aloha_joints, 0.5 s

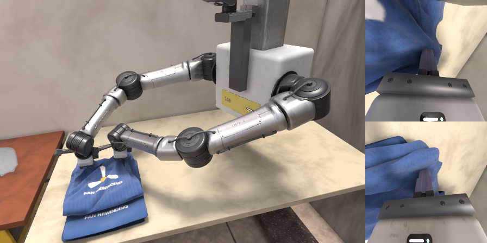R joints 84 28 -110 61 75 -88 -125, 639 -326 68, -7 -47 -88, -27 -84 47, 0. L joints 68 -19 -85 48 78 -58 45, 514 -290 69, 2 -49 -87, -32 -83 46, 0. Torso joints 330. Base. Camera 689 577 688, -44 -75 -49, -84 54 -6
[1.183, -0.336, -1.481, 0.835, 1.359, -1.007, 0.787, 0.00, 1.463, 0.489, -1.912, 1.073, 1.314, -1.531, -2.187, 0.00, 0.330, 0.000, 0.000, 0.000]

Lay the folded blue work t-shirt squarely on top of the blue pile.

[1.202, -0.344, -1.478, 0.839, 1.369, -1.018, 0.803, 0.12, 1.498, 0.499, -1.941, 1.091, 1.344, -1.537, -2.193, 0.16, 0.328, 0.000, 0.000, 0.000]
